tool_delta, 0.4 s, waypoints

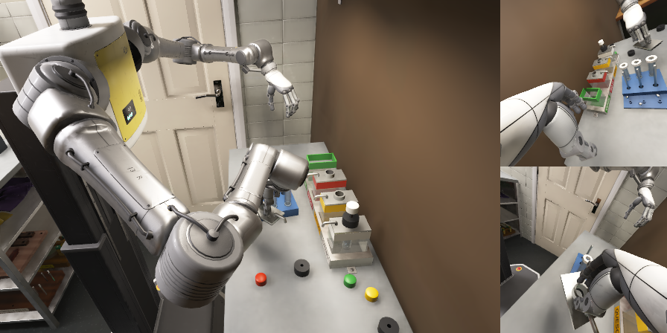R 1 618 686, -18 98 -1, -8 0 100, 26, tips 15 29 134, 26 70 136, 7 71 135, -11 47 60. L 81 516 1116, 0 100 0, -73 0 69, 70, tips 12 -8 134, 25 -94 136, 7 -94 136, -12 -94 132. Base. Camera 1615, -4 57 82, 100 7 0

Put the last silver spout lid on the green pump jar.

R458554461491499553485t502521494i498488497m500491497r500500500 L500500500500500500501t500500500i500500500m500500500r500500500 B500500500
